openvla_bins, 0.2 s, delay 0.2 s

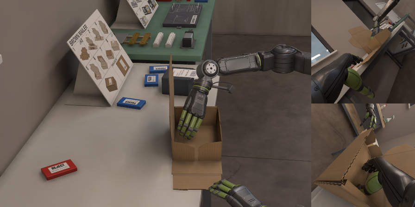R 115 95 1800, -39 83 40, -4 42 -91, 52, tips 12 17 124, 19 82 125, 4 84 125, -13 85 122, -27 87 109. L 205 291 1475, -44 40 80, 39 89 -23, 96, tips 15 12 123, 21 -104 125, 4 -106 125, -13 -107 122, -28 -103 103. Base. Camera 1724, -4 -89 -45

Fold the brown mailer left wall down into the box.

128 128 128 128 128 128 156 128 128 128 128 128 128 128 128 128 128 128 128 128 128 128 128 112 145 129 127 129 255 128 128 128 128 128 128 128 128 128 128 128 128 128 128 128 128 128 128
